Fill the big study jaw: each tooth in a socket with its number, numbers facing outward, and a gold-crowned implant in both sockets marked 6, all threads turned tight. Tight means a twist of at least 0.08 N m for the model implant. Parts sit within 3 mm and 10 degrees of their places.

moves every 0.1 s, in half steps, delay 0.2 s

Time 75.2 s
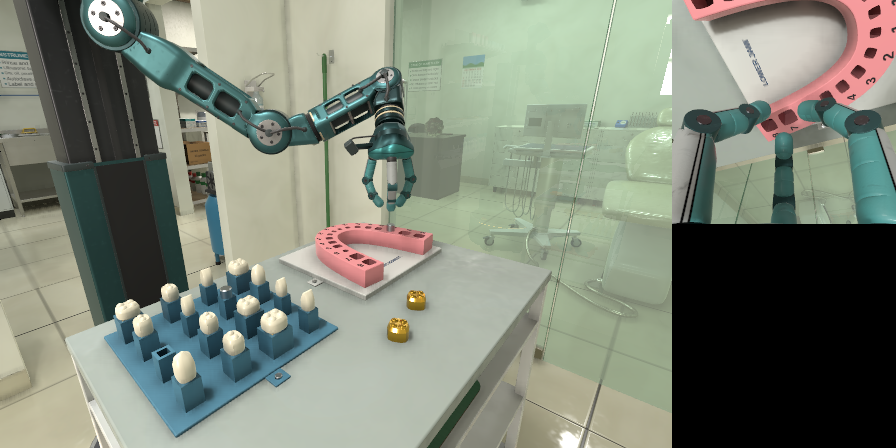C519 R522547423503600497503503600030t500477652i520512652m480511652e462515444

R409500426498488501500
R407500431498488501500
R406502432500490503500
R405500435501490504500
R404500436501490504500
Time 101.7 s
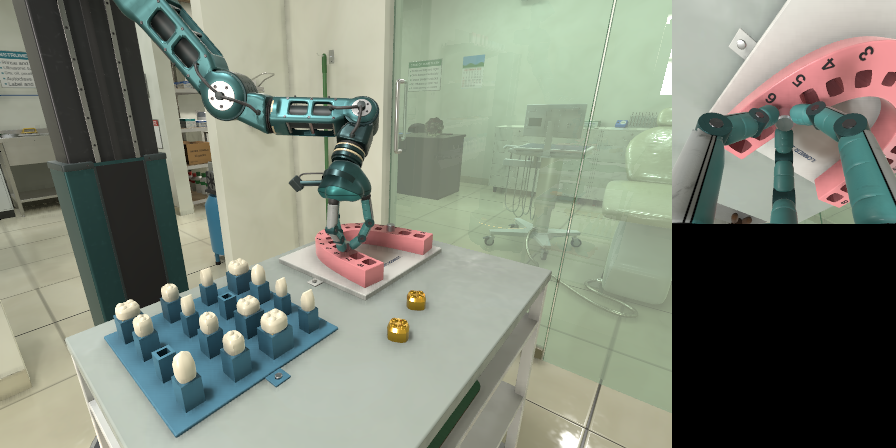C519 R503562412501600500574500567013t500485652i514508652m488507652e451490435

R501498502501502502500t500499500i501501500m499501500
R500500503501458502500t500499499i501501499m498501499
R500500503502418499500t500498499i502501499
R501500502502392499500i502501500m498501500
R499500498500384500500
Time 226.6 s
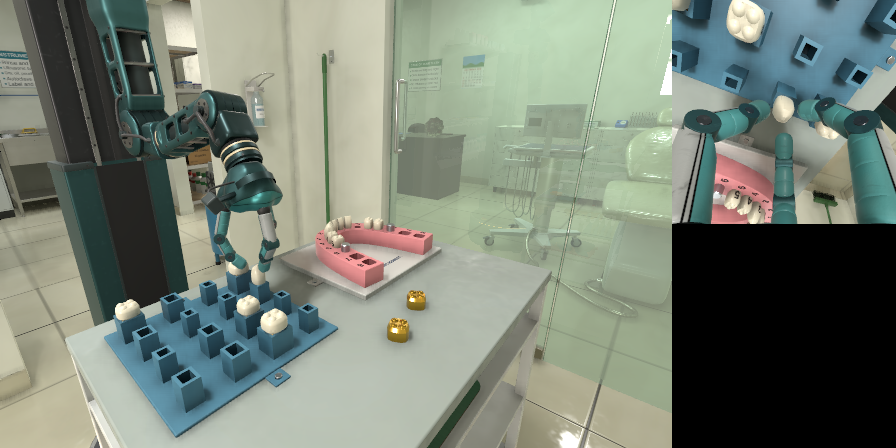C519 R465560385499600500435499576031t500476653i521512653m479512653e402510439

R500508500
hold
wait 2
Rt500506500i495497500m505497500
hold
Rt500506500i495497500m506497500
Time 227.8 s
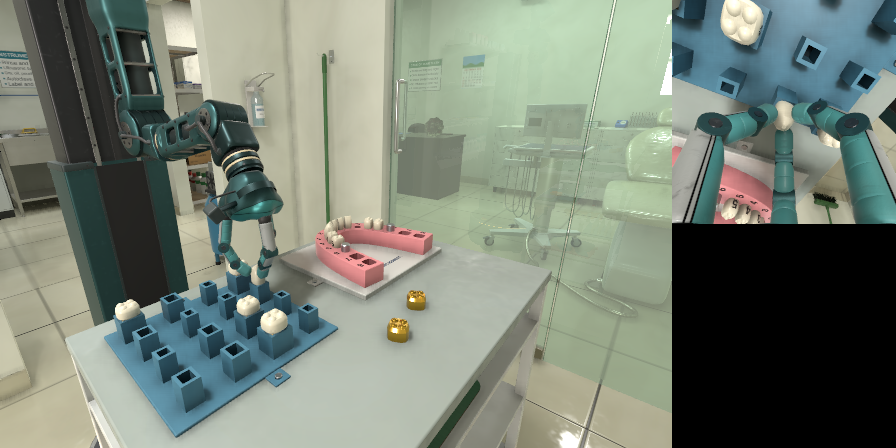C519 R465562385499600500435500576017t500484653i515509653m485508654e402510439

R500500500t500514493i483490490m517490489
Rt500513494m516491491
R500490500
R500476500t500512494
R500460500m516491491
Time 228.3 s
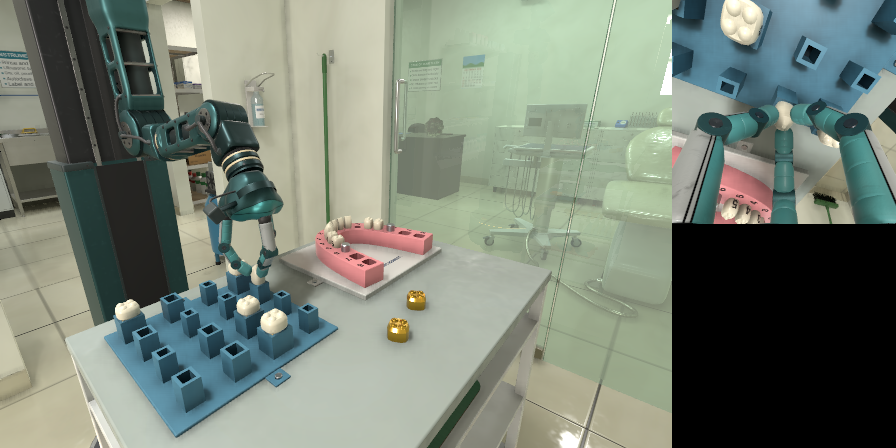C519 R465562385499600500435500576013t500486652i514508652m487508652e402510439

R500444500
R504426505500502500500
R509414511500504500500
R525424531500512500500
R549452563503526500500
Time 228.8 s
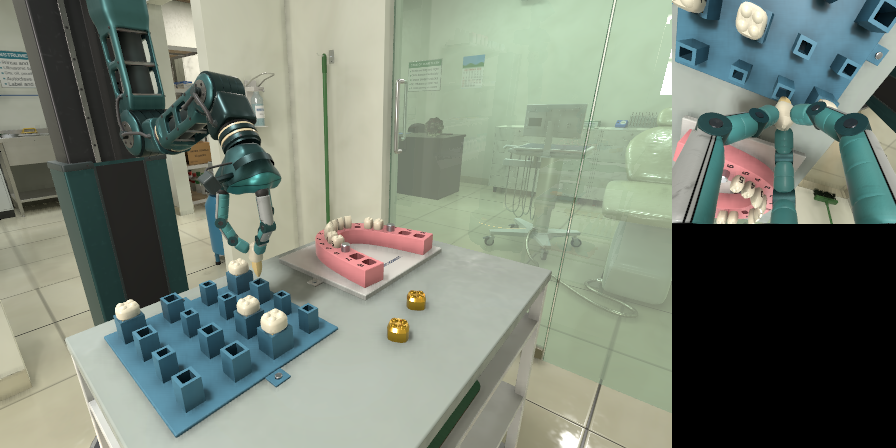C519 R465547386500600499436500576013t500486652i514508652m487508652e405510437

R564476585503534500500
R570492592500538500500
R571498594500538500500
R570500592500538500500
R569500591501538502500
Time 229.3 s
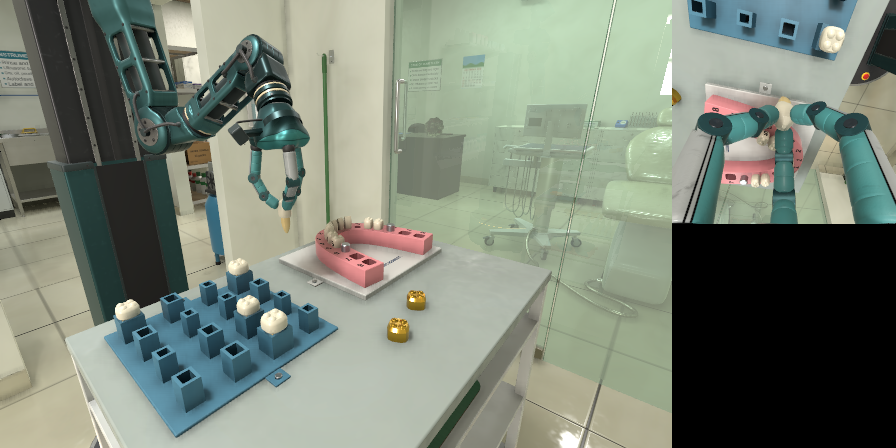C519 R482537408500600499462501592013t500486652i514508652m487508652e417508438

R569500591503536500500
R569500591502536499500
R570500590502536499500
R566502588502534499500
R559508581502530499500
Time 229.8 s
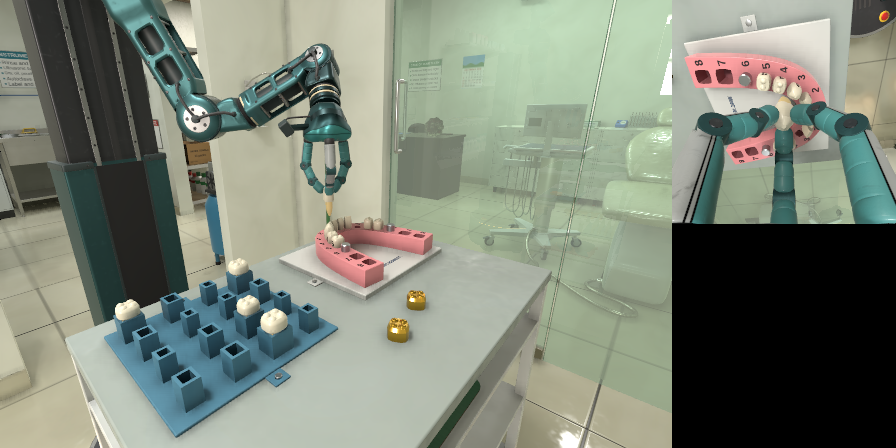C519 R499537430500600500493500600013t500486652i514508652m487508652e438500446

R545520564502524499500
R531534542502520499500
R514540522500514500500
R506538508
R500530500
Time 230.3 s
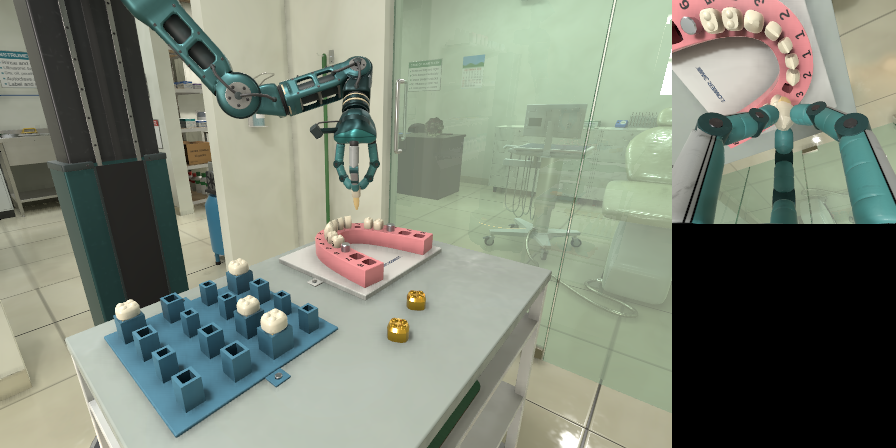C519 R512544448500600499518501598013t500486652i514508652m487508652e450491453

R499522498502500499500
R500514500
R500506500
hold
hold
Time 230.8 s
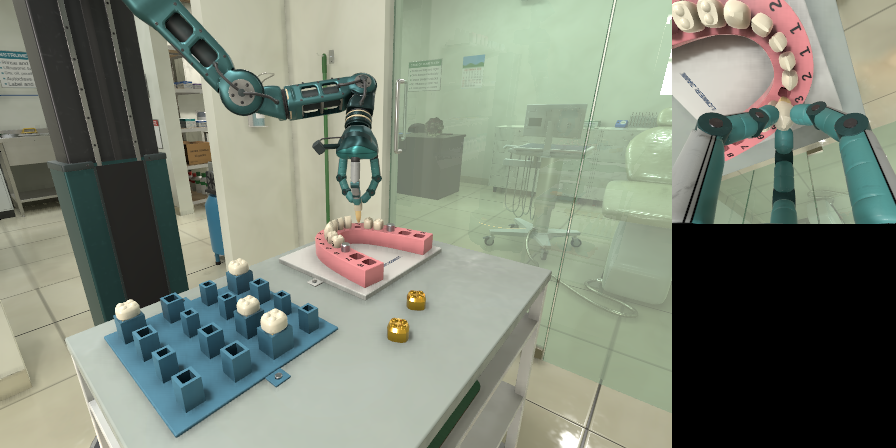C519 R512550448500600500518500598013t500486652i514508652m487508652e450491453

R500502500500502503500
R501506502498506507500
R503506500496506508500
R501510502499502506500
R500510500
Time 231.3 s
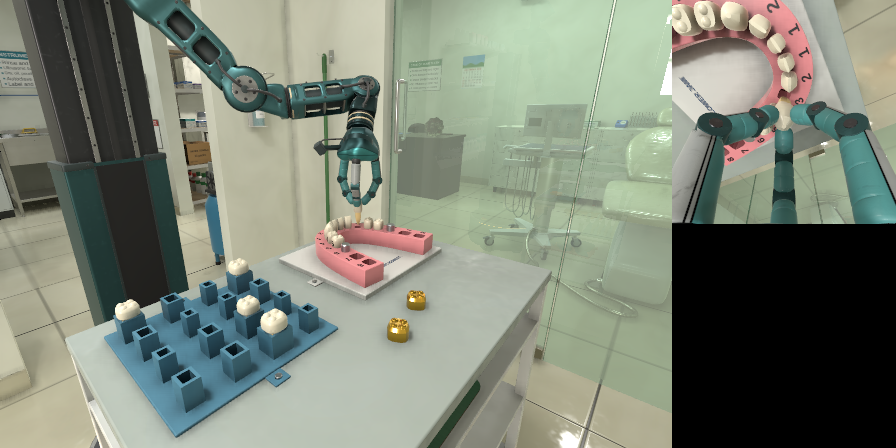C519 R512551448496600499521502598013t500486652i514508652m487508652e453488454

R499510498
R499510498
R500512500
R500512500
R500512500
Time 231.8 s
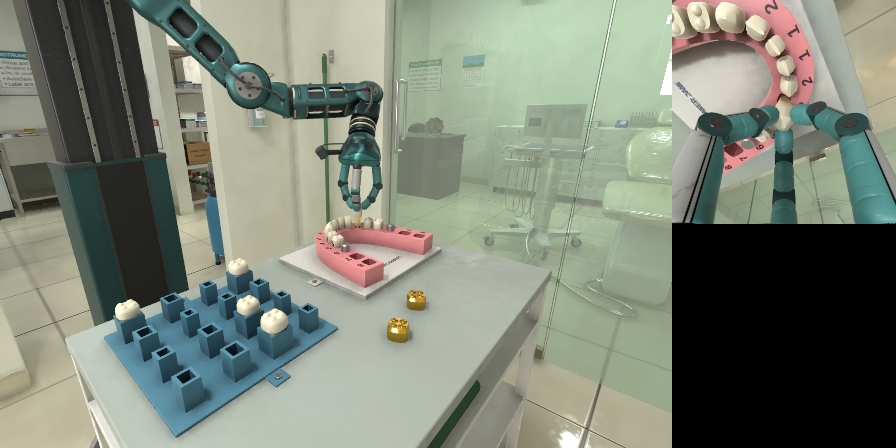C519 R512554448495600499521502598013t500486652i514508652m487508652e454488454

R500510500
R500510500
R498510501
R500510500
R500510500
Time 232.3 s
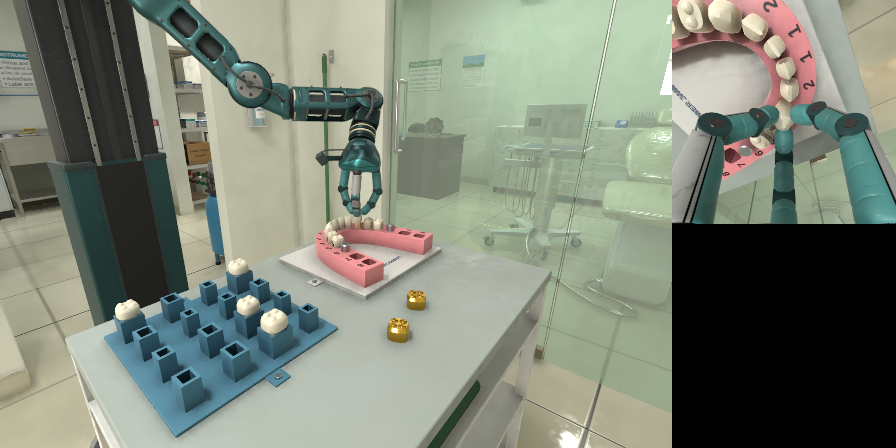C519 R512557448495600499521502598013t500486652i514508652m487508652e454487454

R500510500
R500506500
R500502500i484490490m516492491
hold
hold
Rt500506497i492495495m508496496
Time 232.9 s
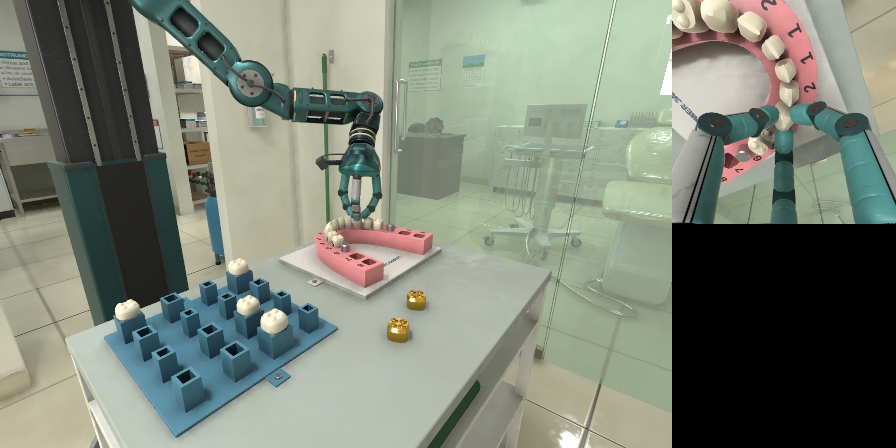C519 R512559448496600499521502598013t500486652i514508652m487507652e455487454

Rt500501500i500500501m501500500
R500498500t500499500i501500500m499500500
Rt500499500i501501500m498501500
R502498499t500498499i501501499
Rt500498500i502501500m498501500
Rt500498500i501501500m498501500
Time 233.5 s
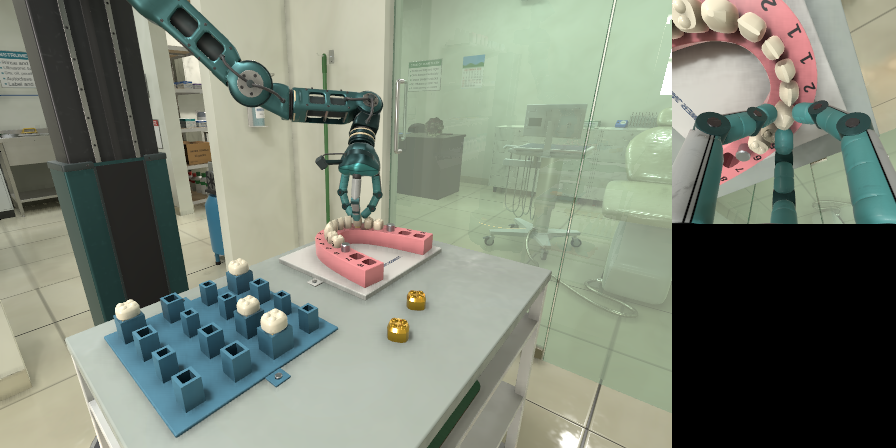C519 R512558448496600499521502598018t500483652i516509652m485508652e455487454

hold
Rm498501500
hold
hold
Rm498501501
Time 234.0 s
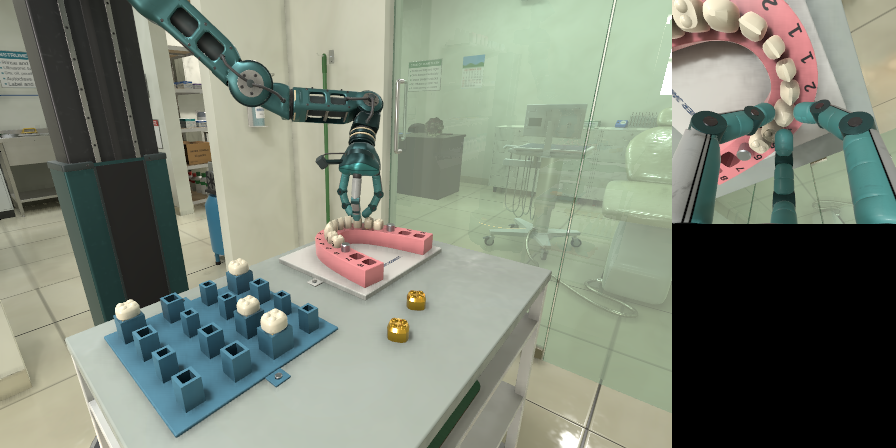C519 R512558448496600499521502598021t500481652i517510652m484509652e455487454

Rt500498500i501501500m497502501
R500488500t500492500i507504500m490506501
R500474500t500487500i511507500m484509501
R501456492t500488500i511506500m488507500
R501444479t500492500m494503500
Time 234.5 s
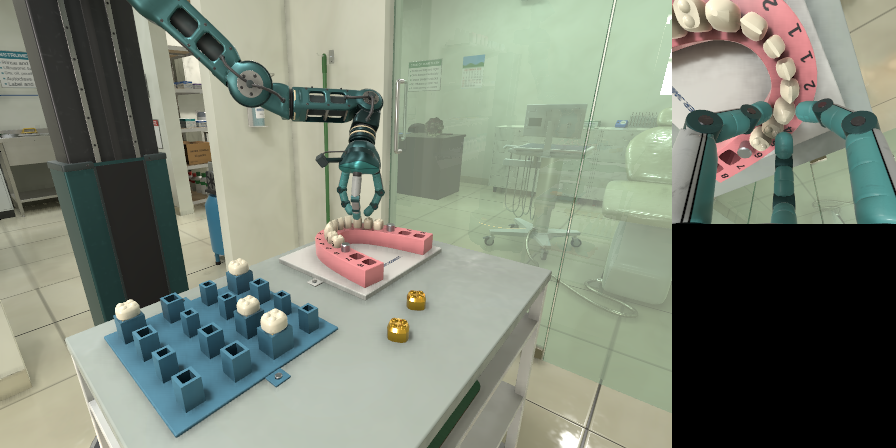C519 R512556448496600499521502598037t500474652i522513652m475514653e454488454

R503442452499500498500
R506444427m501500500
R510446409500500497500
R512448399
R511454395499500496500
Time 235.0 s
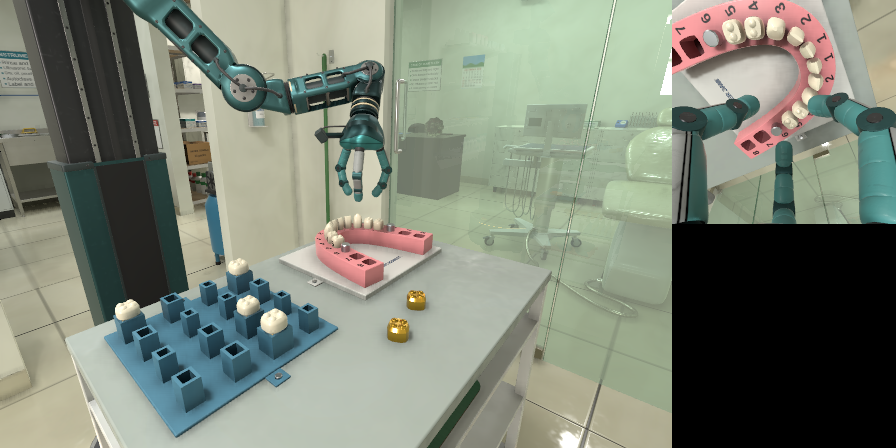C519 R513540433497600499521501598052t500466652i529517652m470517653e453489447

R511452395
R510452396499500496500
R510452396
R510454396499500496500
R511452395
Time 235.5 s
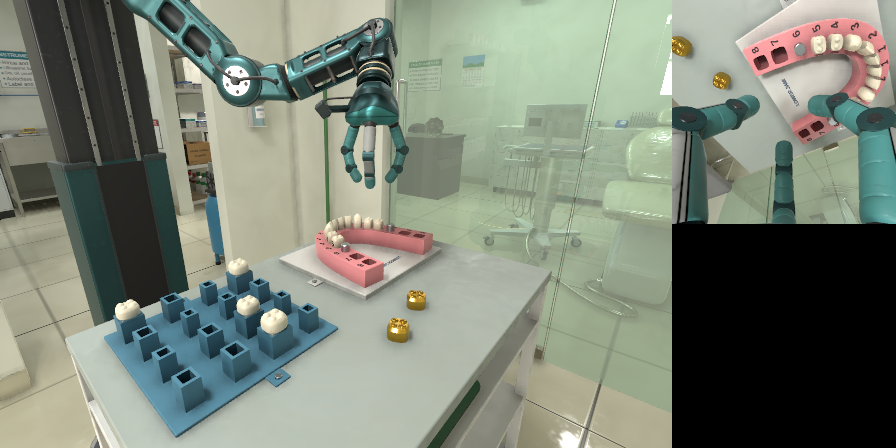C519 R516527405501600499521501598052t500466652i529517652m470517653e457485433

R510452396498498497500
R510454396499498496500
R509456401499500496500
R510458409
R506464424499500498500
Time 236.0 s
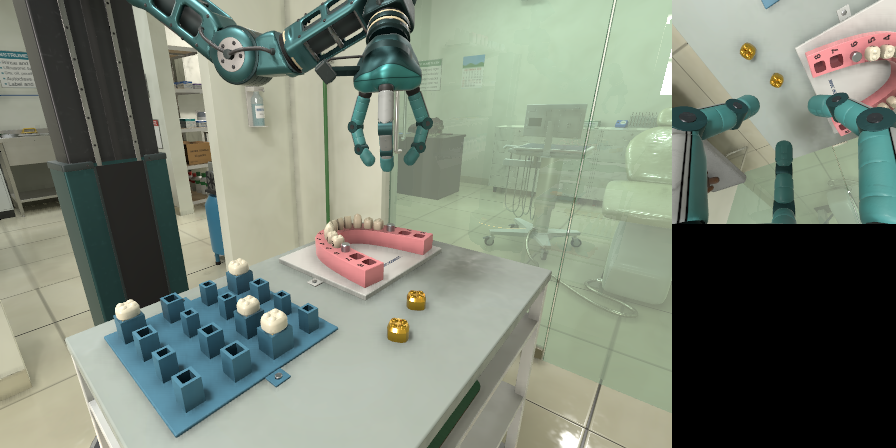C519 R519514376504600499520500598052t500466652i529517652m470517653e462475417

R505470438499500496500
R505478455
R504486469
R502492483
hold
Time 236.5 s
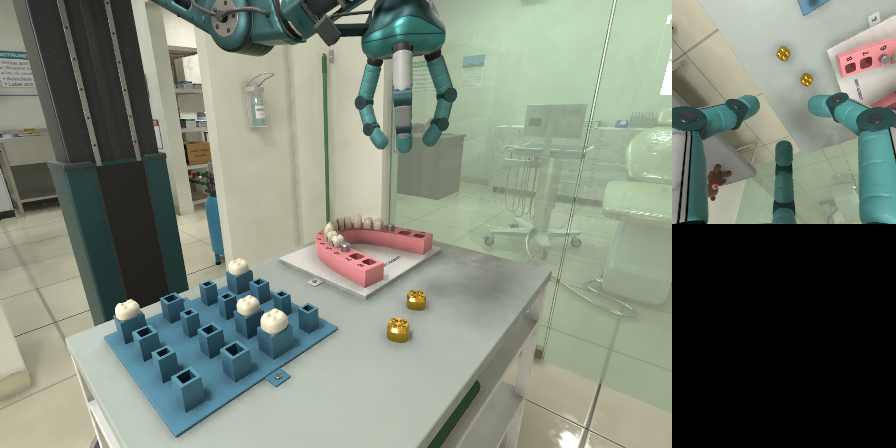C519 R521507360506600499520500598052t500466652i529517652m470517653e464465408

hold
hold
R500502500
R500508500e500508500
R500518500e500520500
R500528500e500530500
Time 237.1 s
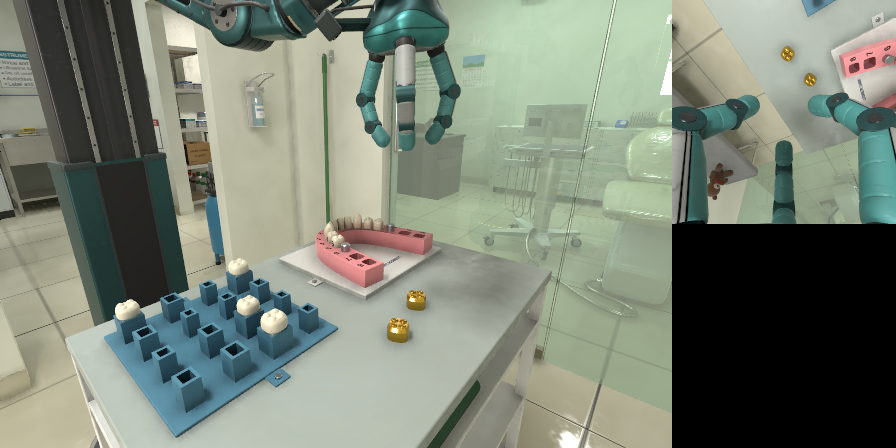C519 R521508360506600499520500598052t500466652i529517652m470517653e464465408

R500534500e500536500
R500542500e500540500
R500552500e498544501
R500550500e498544501
R500546500e498544501
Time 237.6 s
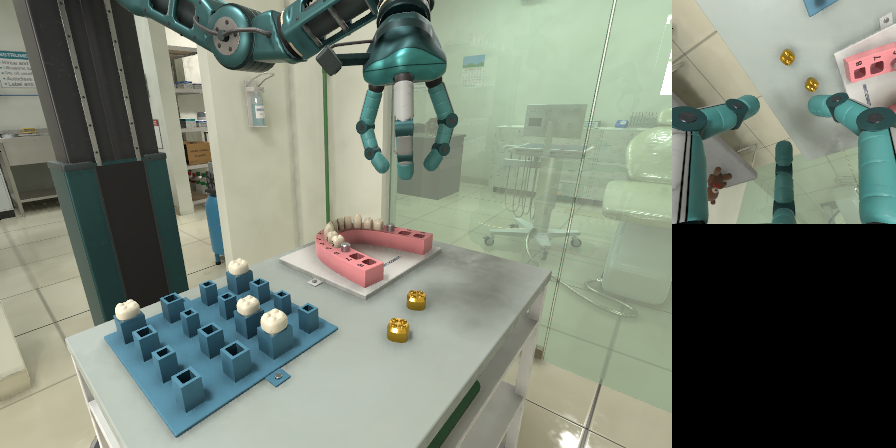C519 R521519360506600499520500598052t500466652i529517652m470517653e464475408

R500542500e500542500
R498542501e500542500
R500538500e500540500
R500540500e500542500
R500542500e500542500
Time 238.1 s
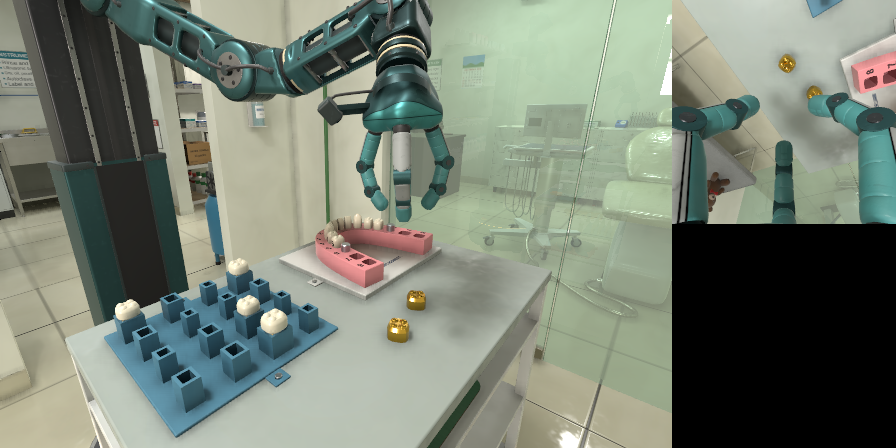C519 R521530360506600499520500598052t500466652i529517652m470517653e464487408

R500542500e500542500
R500540500e500542500
R500542500e500542500
R500540500e500542500
R500544500e500544500
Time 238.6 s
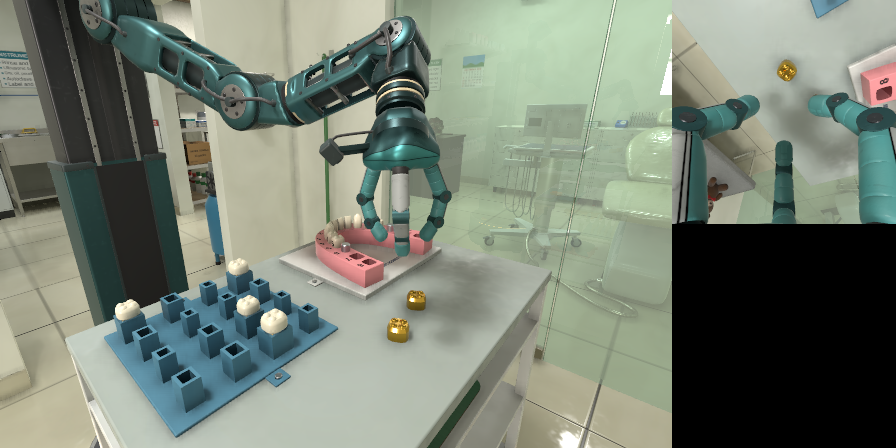C519 R521542360506600499520500598052t500466652i529517652m470517653e464498408

R500542500e500544500
R500544500e500544500
R500544500e500544500
R500542500e500544500
R500544500e500544500
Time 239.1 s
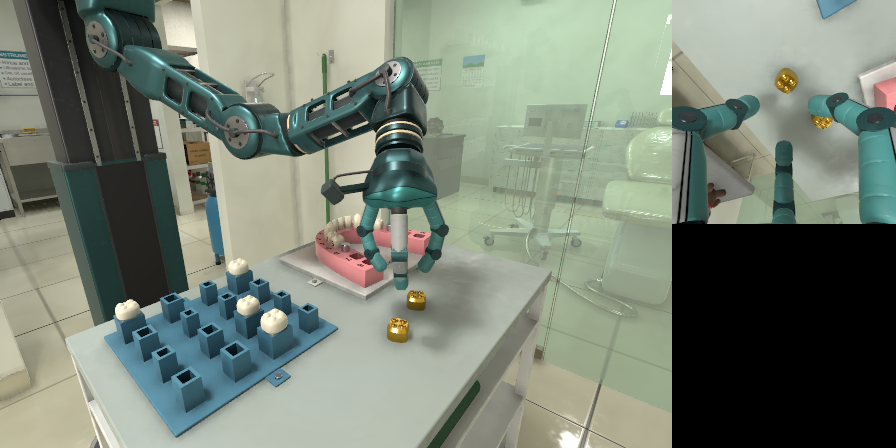C519 R521554360506600499520500598052t500466652i529517652m470517653e464510408

R500542500e500544500
R498540501e500544500
R500534500e500540500
R500526500e502532499
R500514500e502520499
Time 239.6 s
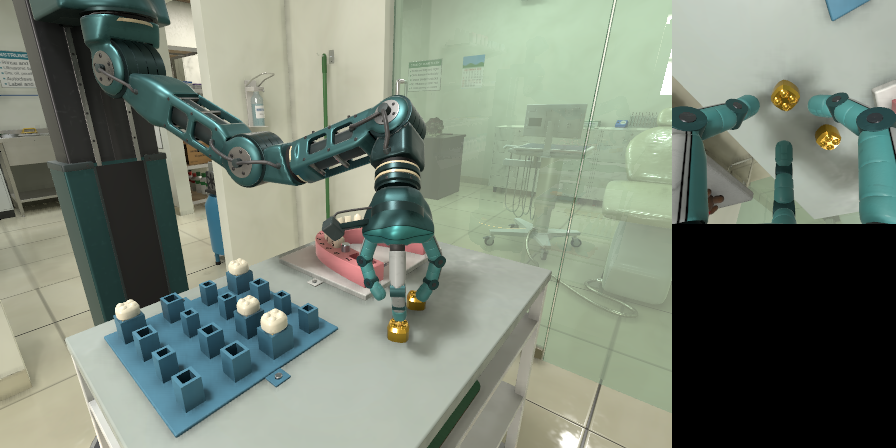C519 R521565360506600499520500598052t500466652i529517652m470517653e464522408

R500506500
hold
hold
hold
R500512500502504506500
R500524500503508510500
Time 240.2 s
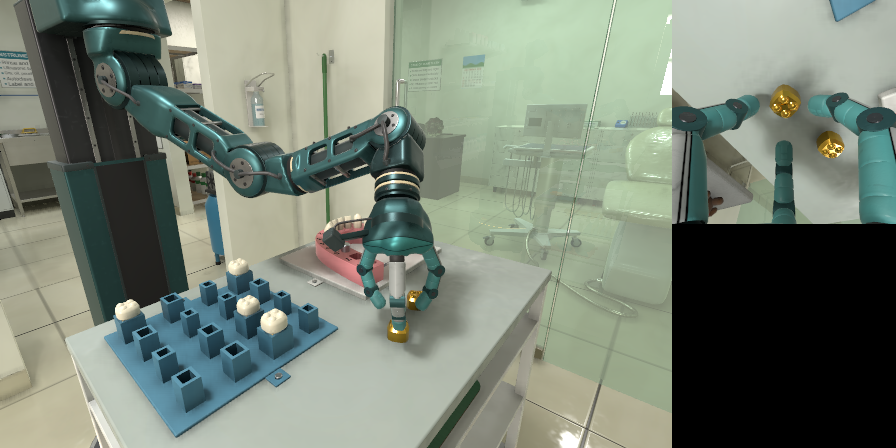C519 R521567360506600499520500598052t500466652i529517652m470517653e464525408

R502528499502508509500
R500530500
R500524500
R498518501
R500510500
